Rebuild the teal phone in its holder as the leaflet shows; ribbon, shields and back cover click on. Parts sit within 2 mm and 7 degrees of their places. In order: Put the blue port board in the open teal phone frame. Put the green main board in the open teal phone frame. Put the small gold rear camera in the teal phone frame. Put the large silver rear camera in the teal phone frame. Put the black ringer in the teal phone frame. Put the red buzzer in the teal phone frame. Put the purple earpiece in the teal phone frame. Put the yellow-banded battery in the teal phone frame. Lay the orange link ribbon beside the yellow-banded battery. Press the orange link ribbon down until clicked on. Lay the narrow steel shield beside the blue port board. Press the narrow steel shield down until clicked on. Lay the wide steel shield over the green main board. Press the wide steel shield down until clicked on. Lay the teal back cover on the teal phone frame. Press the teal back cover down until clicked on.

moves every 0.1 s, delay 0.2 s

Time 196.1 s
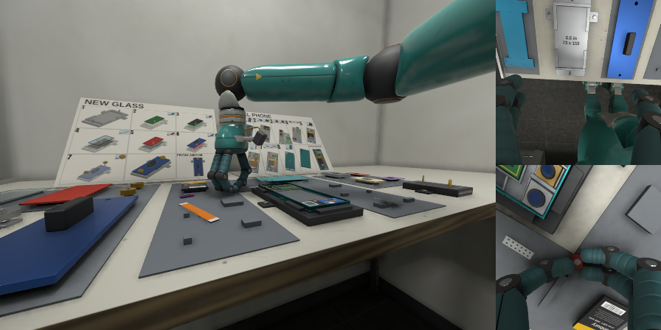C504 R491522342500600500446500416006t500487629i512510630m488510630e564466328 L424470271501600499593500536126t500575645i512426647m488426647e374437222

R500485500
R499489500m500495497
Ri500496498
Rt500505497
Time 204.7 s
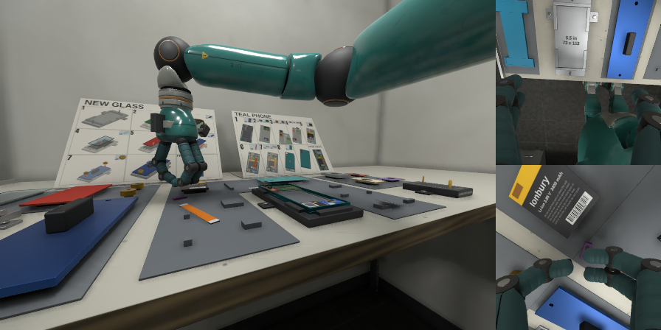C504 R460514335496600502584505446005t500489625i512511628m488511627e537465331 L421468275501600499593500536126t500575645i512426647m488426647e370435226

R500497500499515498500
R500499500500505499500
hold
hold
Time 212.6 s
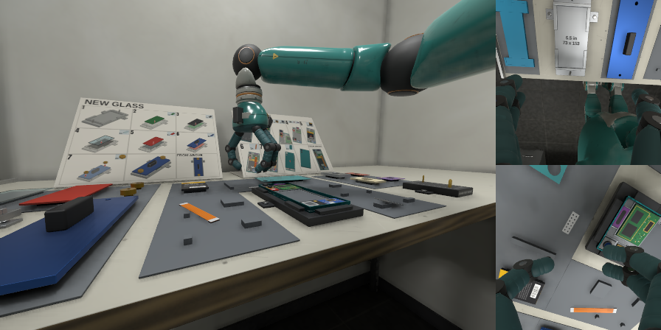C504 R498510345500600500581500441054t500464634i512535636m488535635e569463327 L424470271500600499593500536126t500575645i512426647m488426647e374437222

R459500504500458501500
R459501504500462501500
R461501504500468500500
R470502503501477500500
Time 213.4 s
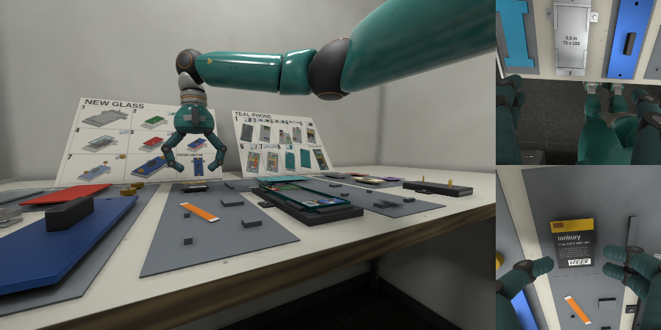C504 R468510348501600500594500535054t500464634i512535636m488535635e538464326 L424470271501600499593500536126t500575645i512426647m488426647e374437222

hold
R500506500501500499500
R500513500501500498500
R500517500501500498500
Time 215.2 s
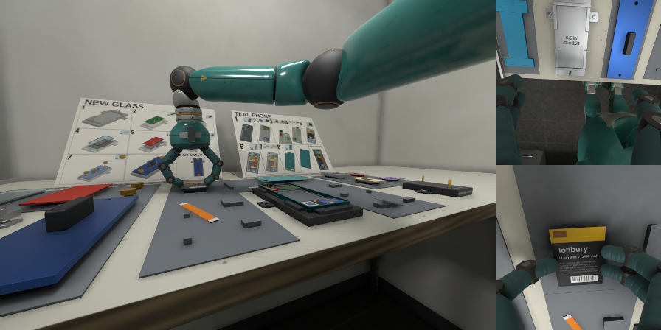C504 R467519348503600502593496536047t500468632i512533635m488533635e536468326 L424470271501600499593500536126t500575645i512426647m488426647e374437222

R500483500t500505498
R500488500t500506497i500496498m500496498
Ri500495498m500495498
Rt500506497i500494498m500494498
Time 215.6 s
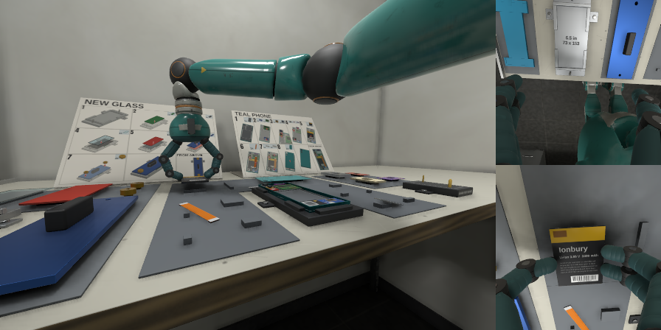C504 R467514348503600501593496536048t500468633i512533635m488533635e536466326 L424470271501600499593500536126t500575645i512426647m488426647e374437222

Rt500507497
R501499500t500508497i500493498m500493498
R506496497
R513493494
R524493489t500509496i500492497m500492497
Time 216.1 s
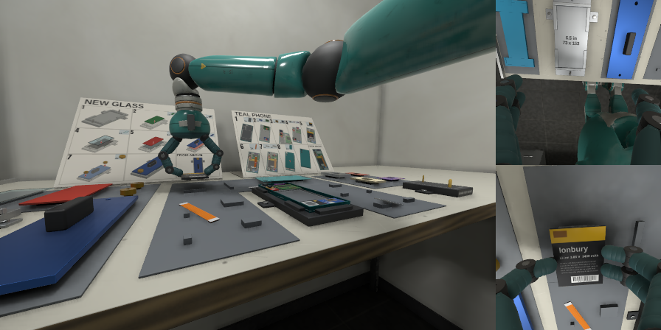C504 R467513348503600501593496536048t500468632i512533635m488533635e536465326 L424470271501600499593500536126t500575645i512426647m488426647e374437222

R533495485
R543497480
R550499477499500501500
R555500475
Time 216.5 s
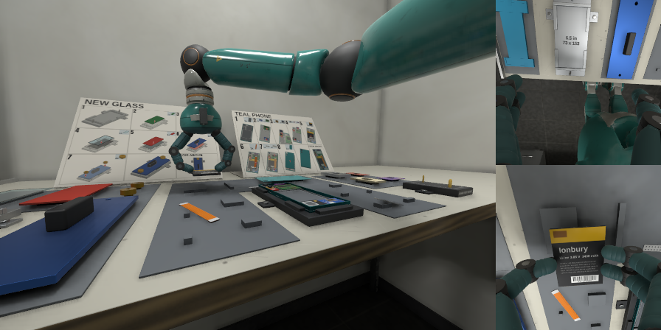C504 R476510344503600502593496536048t500468632i512533634m488533634e547464328 L424470271501600499593500536126t500575645i512426647m488426647e374437222

R557500474498500501500e559496491
R555500475e558493486
R551500476
R544501479499500501500
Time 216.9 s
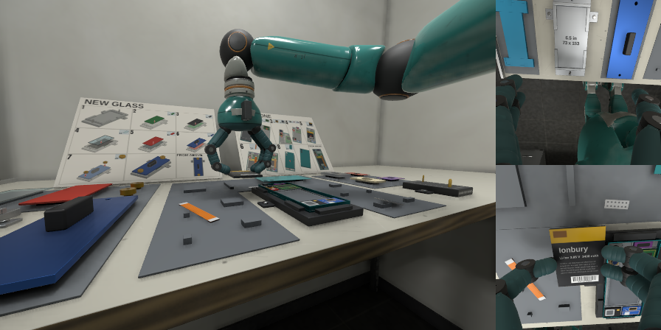C504 R499510334501600501593498536048t500468632i512533634m488533634e572464326 L424470271501600499593500536126t500575645i512426647m488426647e374437222

R536503483
R525505489
R516506493
R508504496
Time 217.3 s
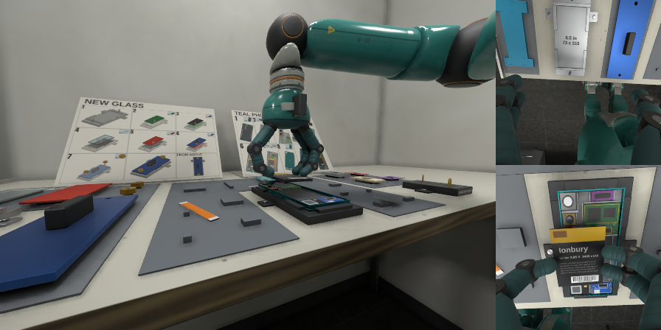C504 R518510325500600501593500536048t500468632i512533634m488533634e592461318 L424469271501600499593500536126t500575645i512426647m488426647e374437222

hold
hold
hold
R499505500
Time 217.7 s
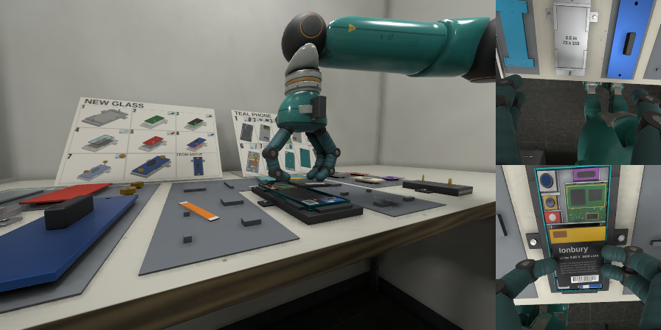C504 R523512323500600500593500536048t500468632i512533634m488533634e597461316 L424469271501600499593500536126t500575645i512426647m488426647e374437222

R499510499
R499511499
R500509500
R500505500500501500500
hold
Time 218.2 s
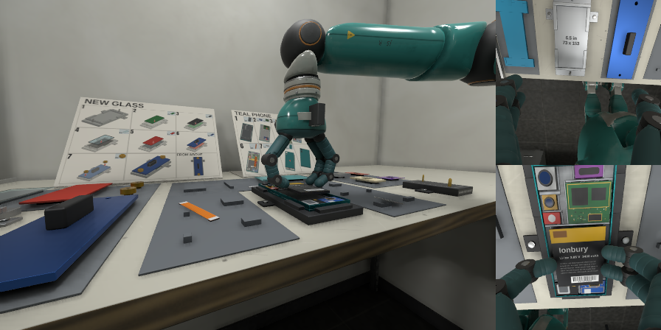C504 R522515322500600500593500536048t500468632i512533634m488533634e596462316 L424469271501600499593500536126t500575645i512426647m488426647e374437222

hold
Rt500507497i500494498m500494498
Rt500502499i500498499m500498499
Rt500499501i500501501m500501501
R500496500
R500492500
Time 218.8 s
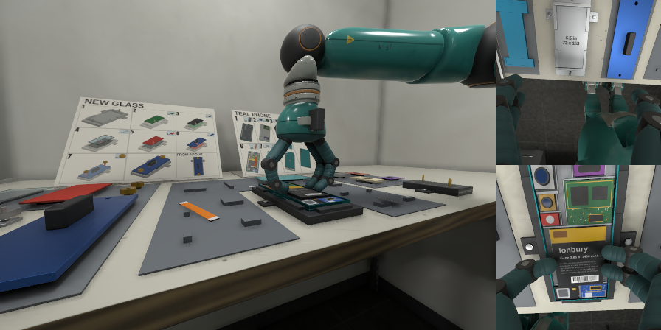C504 R522517322500600500593500536048t500467631i512533634m488533634e596463316 L424469271501600499593500536126t500575645i512426647m488426647e374437222

R500489500t500498502
R500490500i500501500m500501500
R500494500t500498501
hold
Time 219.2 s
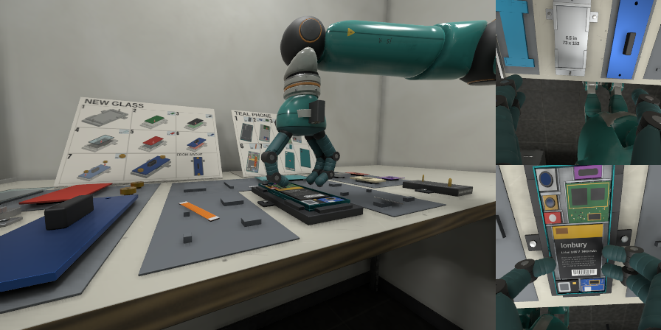C504 R522513322500600500593500536051t500466633i512534635m488534635e596462316 L424469271501600499593500536126t500575645i512426647m488426647e374437222

R500499500t500499500
hold
R499500500t500502497i500496495m500496495
R492499499500499500500t500512495i500489495m500488495
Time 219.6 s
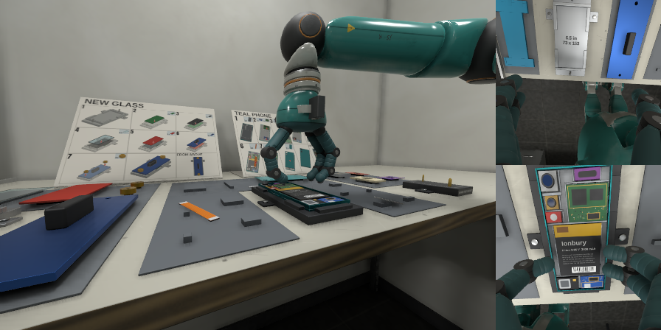C504 R522512322500600500593500536053t500464634i512535635m488535635e596461316 L424469271501600499593500536126t500575645i512426647m488426647e374437222

R484498498500497500500i500489496
R473498497500494500500i500490499m500490499
R464499495500492500500i500495500m500495500e465502517
R455499493500488500500t500505500i500495500m500495500
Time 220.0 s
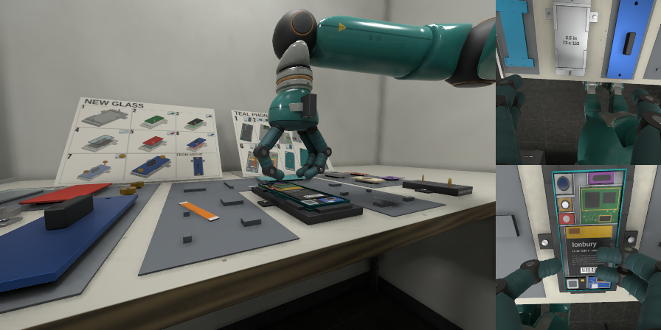C504 R517511322500600500592500538034t500474630i512525631m488525630e593462318 L424469271500600499593500536126t500575645i512426647m488426647e374437222

R448499493500485500500t500504499i500499499m500499499
R446501493500484500500t500511495i500493496m500493496
R447501492500484500500t500501500i500499500m500499500
R454502493500487500500t500506497i500492497m500492497
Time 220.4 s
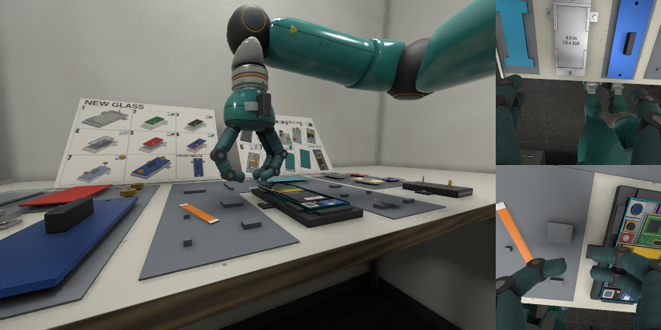C504 R494510323501600500584500555024t500479629i512520630m488520630e570462329 L421468275500600499593500536126t500575645i512426647m488426647e370435226

R462502494500490501500t500497503i500501502m500501502
R473504496500494501500t500504499i500495499m500496499
R482505498500497501500t500496502i500503502m500503502
R491504499t500497502
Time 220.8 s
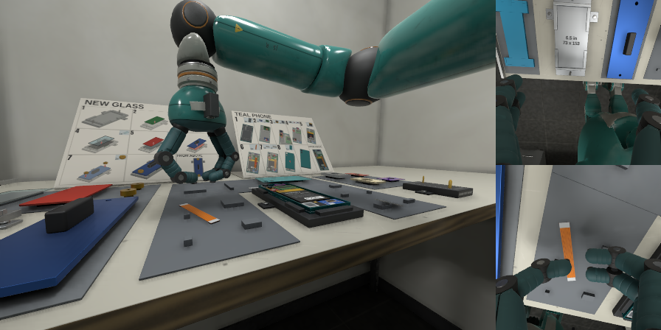C504 R476511320501600500572500569015t500483628i512516629m488516629e549464332 L421468275500600499593500536126t500575645i512426647m488426647e370435226

Rm500503502
hold
hold
R500506499
R500513499
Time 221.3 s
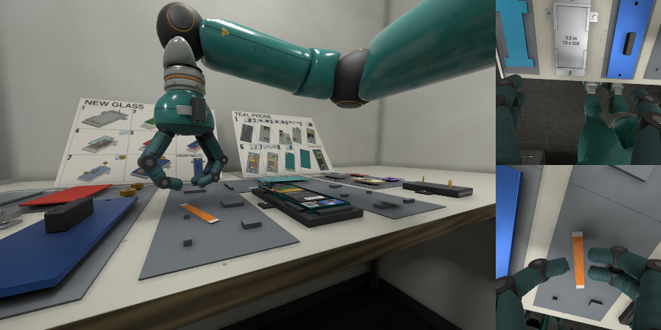C504 R472512320500600500571500570020t500481630i512518630m488518630e545465332 L421468275501600499593500536126t500575645i512426647m488426647e370435226

R501517499
R501518498
R501515498
R500510499
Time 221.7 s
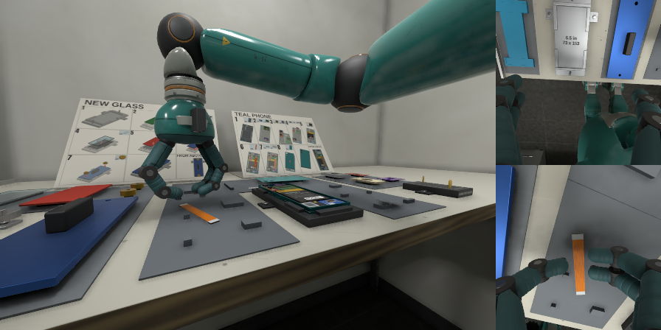C504 R472517319500600500572500570020t500480630i512518630m488518631e545468332 L421468275501600499593500536126t500575645i512426647m488426647e370435226

R500505500
hold
hold
Rt500506500i500496500m500495500
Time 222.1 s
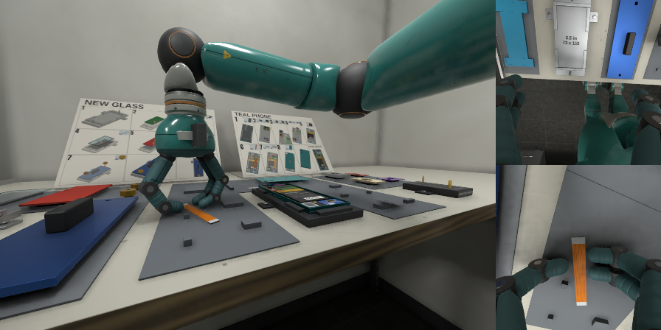C504 R472521319500600500571500570020t500481629i512518630m488518630e545470332 L421468275501600499593500536126t500575645i512426647m488426647e370435226

hold
Ri500495500
Rt500503500i500496500m500495500
Rt500498500i500500501m500499500
Rt500501499i500499499m500498499
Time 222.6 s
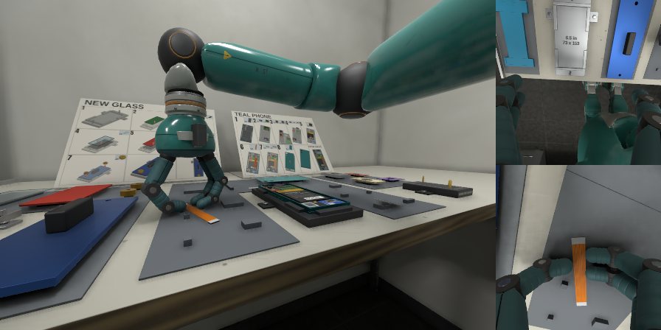C504 R472521319500600500571500570012t500486629i512515630m488515630e545470332 L421468275501600499593500536126t500575645i512426647m488426647e370435226

Rt500502499i500498499m500498499
hold
R500499500
R500496500e498494500
R500492501t500501500i500499500m500498500
R500488500
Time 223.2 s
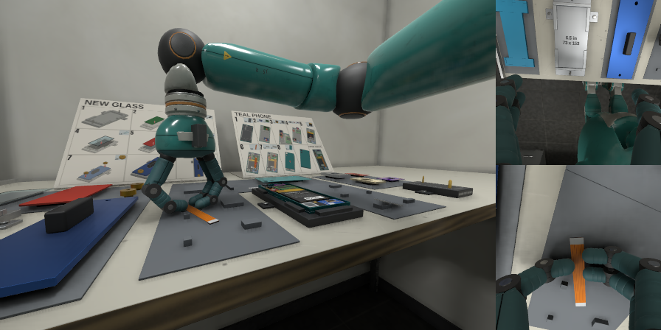C504 R472521319500600500571500570007t500488628i512512629m488512629e545470332 L421468275501600499593500536126t500575645i512426647m488426647e370435226

R500486500t500502499
R500487500t500502499i500498500
R500490501
hold
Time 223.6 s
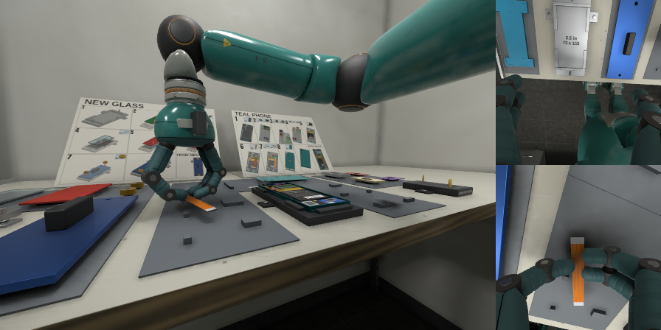C504 R476518315500600500571500570006t500488629i512512629m488511630e549469328 L424469271501600499593500536126t500575645i512426647m488426647e374437222

R500499500t500502499
Ri500498499m500498499
hold
R503497501
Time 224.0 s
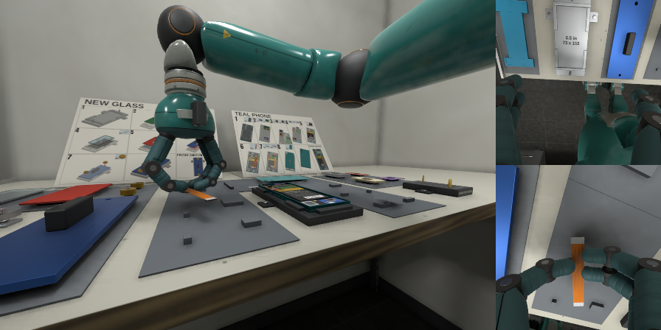C504 R476516315500600500571500570006t500488628i512511630m488511630e549467328 L424470271501600499593500536126t500575645i512426647m488426647e374437222

R510493503500501500500
R520491506500504500500
R531493509500506500500
R543495512500509500500
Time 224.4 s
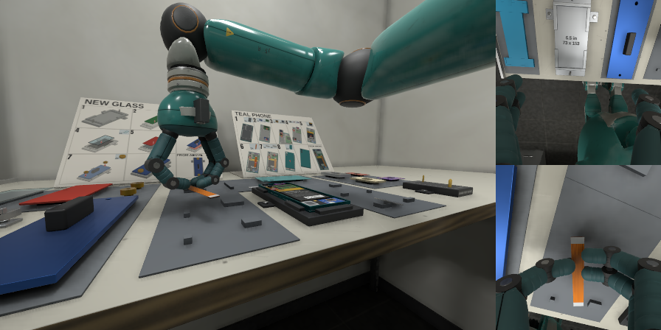C504 R478514316500600500572500570006t500488629i512511630m488511630e550467328 L424470271501600499593500536126t500575645i512426647m488426647e374437222

R553498515500513499500
R558500516500514499500
R559500517500514500500
R554500515500513500500e555491479
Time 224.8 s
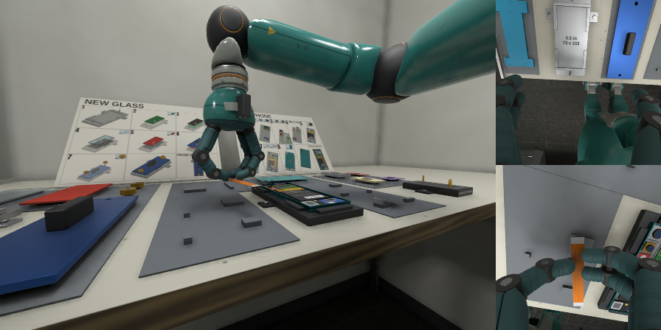C504 R495512321500600500581500559006t500488629i512511630m488511630e569465327 L424470271501600499593500536126t500575645i512426647m488426647e374437222

R545501513500510499500e543489480
R536503510500507499500e533493482
R524505507500504500500
R514504504500502500500
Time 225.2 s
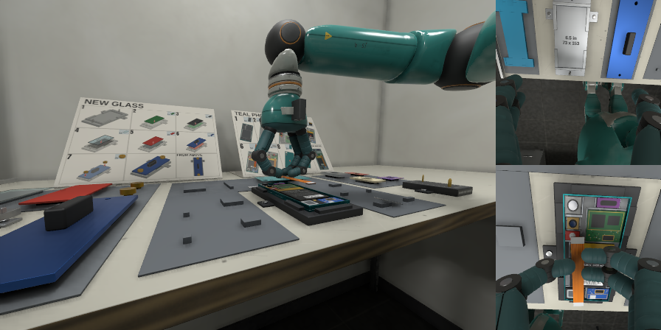C504 R518512327500600500590500543006t500488629i512511630m488511630e592462319 L424469271501600499593500536126t500575645i512426647m488426647e374437222

R506502502
hold
hold
R500505500
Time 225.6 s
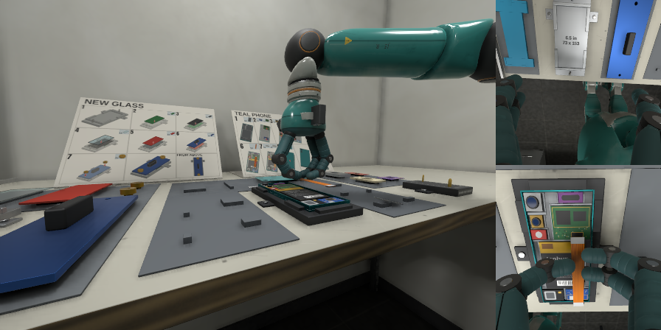C504 R525513329500600500592500540006t500488629i512511630m488511630e598461315 L424469271501600499593500536126t500575645i512426647m488426647e374437222

R501510500
R501511500
R500508500
R500505500
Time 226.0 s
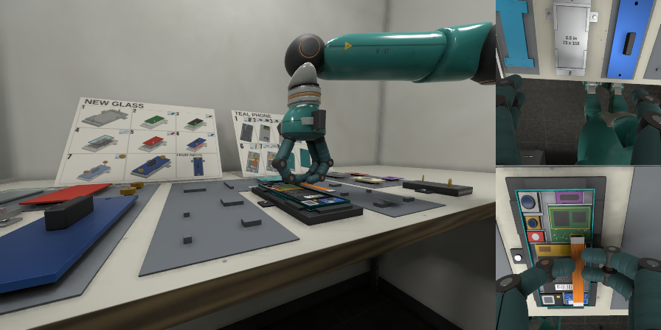C504 R526516329500600500592500540006t500488629i512511630m488511630e599462315 L424469271501600499593500536126t500575645i512426647m488426647e374437222

hold
R500500500
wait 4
R500501500
hold
Rt500501500i500499500m500499500
